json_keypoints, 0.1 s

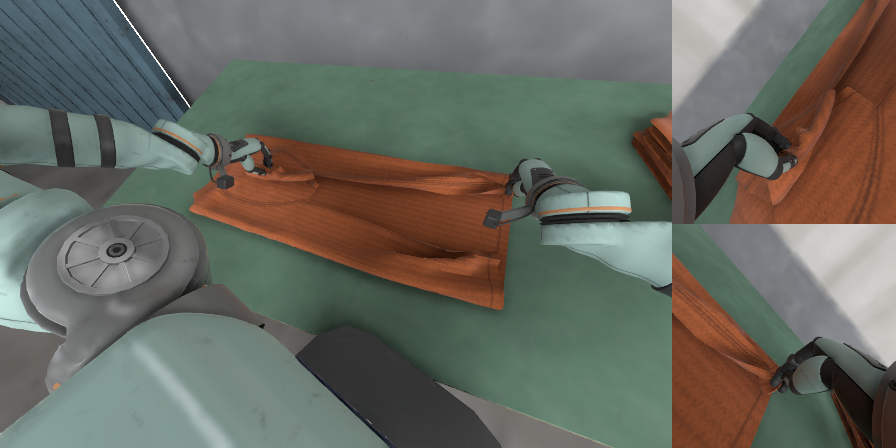R 565 9 38, 29 11 -95, 89 34 31, 0, tips 12 54 96, 17 35 101, 4 36 101. L 349 474 38, 11 1 -99, -99 -7 -11, 1, tips 14 -35 102, 18 -48 104, 4 -49 104. Base. Head 38 50. Camera 165 49 466, 32 39 -86, 60 -79 -14
{"right": {"points": [530.4, -4.4, 151.7, 556.2, 5.5, 34.5, 574.0, 12.3, 40.7], "thumb": [12.1, 53.7, 95.6], "index": [17.4, 35.2, 101.5], "middle": [4.0, 36.0, 100.7]}, "left": {"points": [336.0, 473.5, 157.2, 338.5, 473.5, 36.7, 359.1, 475.0, 39.0], "thumb": [14.2, -35.3, 102.4], "index": [17.7, -48.2, 104.4], "middle": [3.6, -49.0, 104.0]}, "base": [0.0, 0.0, 0.000], "head": [0.664, 0.873]}

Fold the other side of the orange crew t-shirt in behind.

{"right": {"points": [524.6, -6.5, 147.7, 550.2, 3.2, 30.4, 568.4, 10.2, 36.7], "thumb": [14.7, 53.1, 96.1], "index": [16.1, 30.3, 98.2], "middle": [4.1, 36.4, 101.1]}, "left": {"points": [341.6, 473.8, 154.3, 338.5, 474.4, 33.9, 358.4, 475.6, 35.0], "thumb": [14.6, -45.1, 98.3], "index": [16.8, -41.0, 102.0], "middle": [3.7, -46.7, 102.9]}, "base": [0.2, 0.0, 0.000]}
